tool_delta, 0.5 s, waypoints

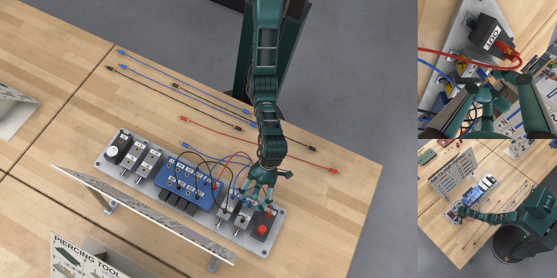R 169 1146 334, -25 73 -63, -28 -68 -68, 31, tips 0 29 104, 18 11 152, -18 10 152. Base. Camera 1233, 2 90 44, 100 -2 0

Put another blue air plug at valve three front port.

R499504477496501499499t500500501i500500500m501499501
